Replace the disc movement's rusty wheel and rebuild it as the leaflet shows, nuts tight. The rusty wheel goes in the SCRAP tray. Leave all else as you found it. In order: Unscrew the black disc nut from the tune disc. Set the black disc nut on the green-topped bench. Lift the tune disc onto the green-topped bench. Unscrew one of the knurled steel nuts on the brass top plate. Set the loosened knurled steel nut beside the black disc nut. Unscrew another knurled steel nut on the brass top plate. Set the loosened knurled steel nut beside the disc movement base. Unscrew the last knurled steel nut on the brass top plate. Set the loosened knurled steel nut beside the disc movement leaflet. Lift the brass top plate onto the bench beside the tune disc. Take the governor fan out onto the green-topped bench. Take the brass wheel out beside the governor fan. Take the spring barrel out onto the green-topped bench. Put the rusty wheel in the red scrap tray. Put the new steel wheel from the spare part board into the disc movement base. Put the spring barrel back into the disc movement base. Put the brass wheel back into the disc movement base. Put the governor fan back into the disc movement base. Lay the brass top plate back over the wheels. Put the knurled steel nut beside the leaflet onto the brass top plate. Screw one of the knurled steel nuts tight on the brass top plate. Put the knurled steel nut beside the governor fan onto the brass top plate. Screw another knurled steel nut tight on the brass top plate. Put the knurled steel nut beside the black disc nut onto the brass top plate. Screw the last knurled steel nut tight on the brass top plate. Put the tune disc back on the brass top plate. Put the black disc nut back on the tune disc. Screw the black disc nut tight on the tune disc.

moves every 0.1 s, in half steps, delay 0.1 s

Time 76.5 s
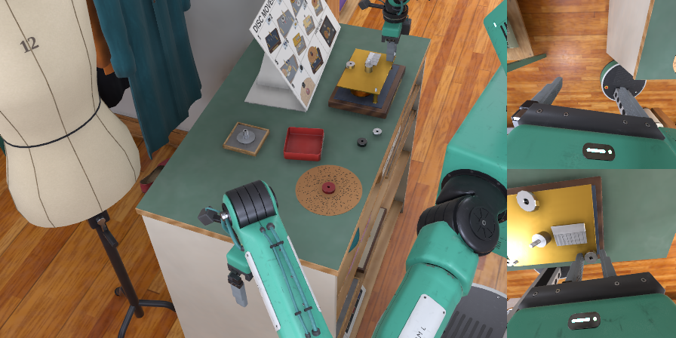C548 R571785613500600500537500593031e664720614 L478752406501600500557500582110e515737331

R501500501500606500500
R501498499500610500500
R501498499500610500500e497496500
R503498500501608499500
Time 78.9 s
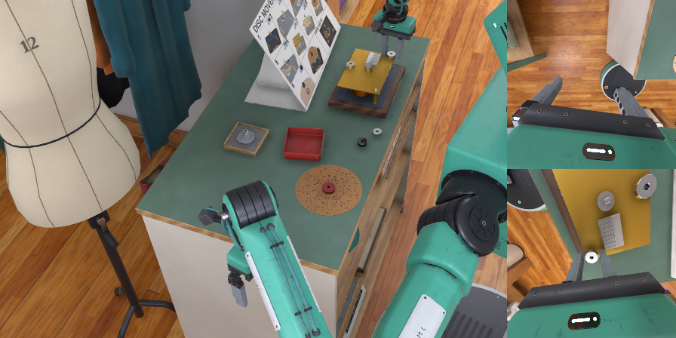C548 R571785613500600500419500559031e664718614 L478752406501600500557500582110e515737331

R501498499500564500500
R503498500500522500500
hold
R501500499500500500469
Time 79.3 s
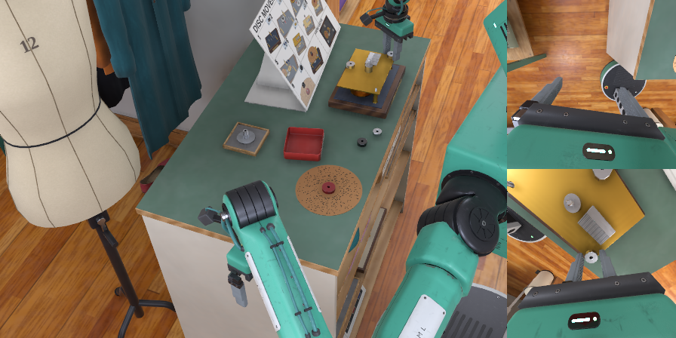C548 R571785613500600500447500585031e664717614 L478752406501600500557500582110e515737331

hold
hold
hold
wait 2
R501498499500454500500
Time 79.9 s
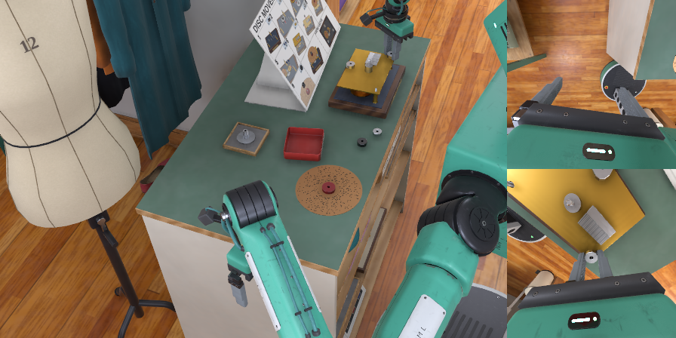C548 R571785613500600500447500585023e664717614 L478752406501600500557500582110e515737331

R501498499499408501500
R501498499499392501500e499502501
R501498499499390501500
R501498499499390501500e497496500
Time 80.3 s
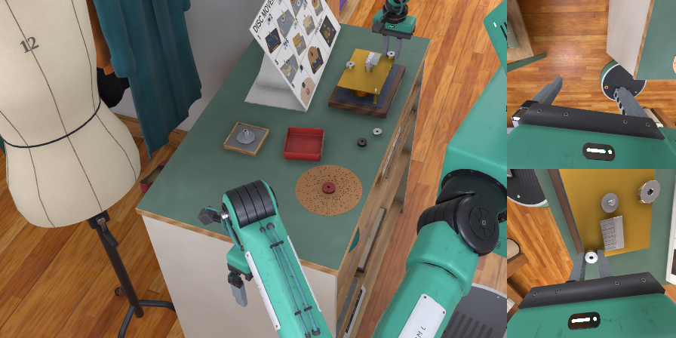C548 R571785613500600500406500535023e664718614 L478752407501600500557500582110e515737331

R501498499499392501500
R503498500499392501500
R504498499499390501500
R504498499499392501500e500498500
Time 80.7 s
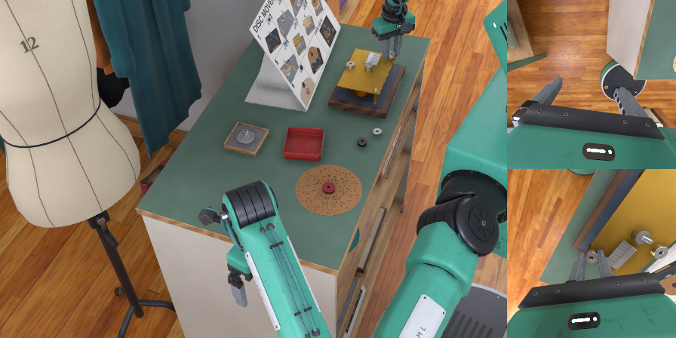C548 R571785613501600500411500454023e664718614 L478752406501600500557500582110e515737331

R504498499499392501500
R504498499499392501500
R504498499499390501500
R504498499499392501500e500500500
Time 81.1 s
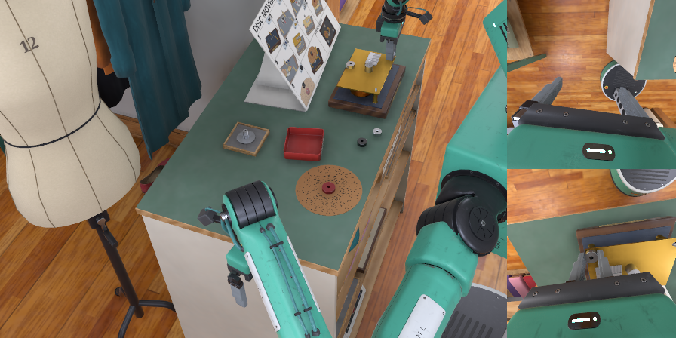C548 R571785613501600501474501403023e664718614 L478752406501600500557500582110e515737331

R504498501499390501500
R504498501497390500500
R504498501497390500500e497498500
R504498501499392499500
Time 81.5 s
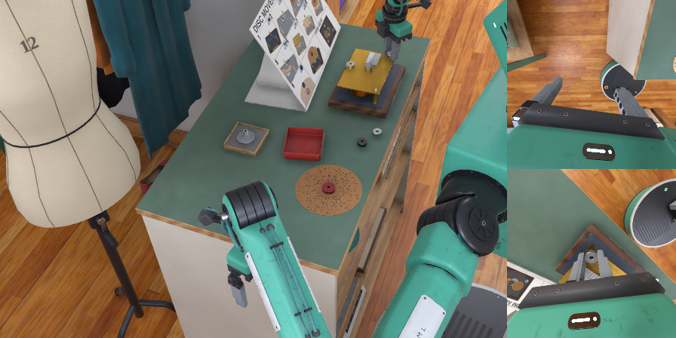C548 R571785613500600500554500416023e664719614 L478752406501600500557500582110e515737331

R504498501500390500500
R504498501500392500500
R504498501500392500500e497496500
R503498503500392500500
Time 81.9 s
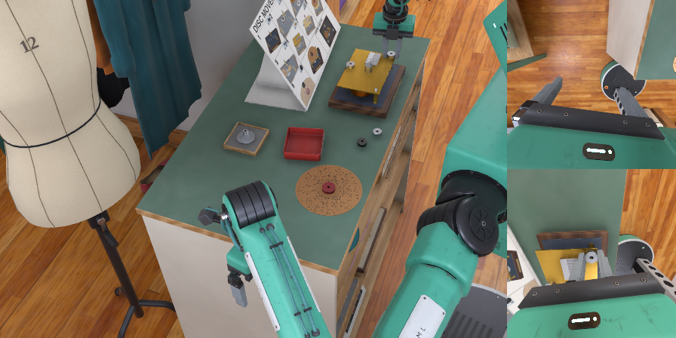C548 R571785612500600500599500484023e664720614 L478752406501600500557500582110e515737331

R503498503500392500500
R503498503500392500500
R503498503500390500500e500496500
R503498503499390501500
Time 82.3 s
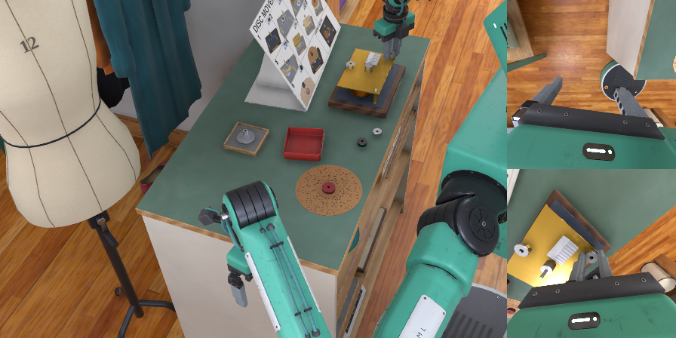C548 R571785613500600501579500562023e664720614 L478752406501600500557500582110e515737331

R501498501499398501510
R501498501500436500508
R503500500500478500500
hold
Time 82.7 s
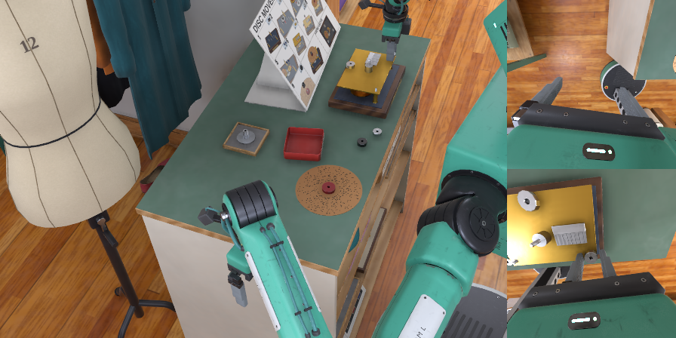C548 R571785613500600500530500595031e664720614 L478752407501600500557500582110e515737331

R501498499500508500500
R501498499500548500500
R503498500500588500500e497494500
R503498500500606500500
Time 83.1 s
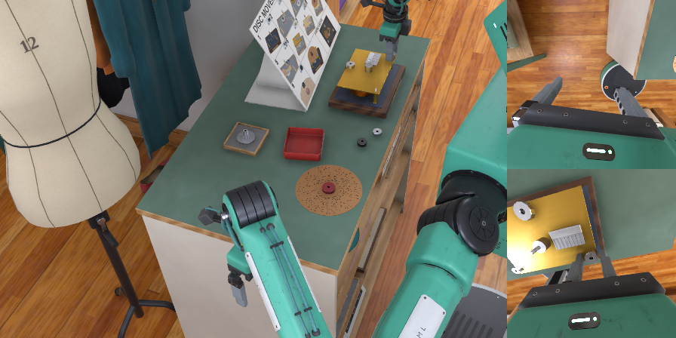C548 R571785613500600500553500585031e664721614 L478752406501600500557500582110e515737331

R501498499500608500500
R501500499500610500500e497494500
R503498500501608499500
R500496500501608499500
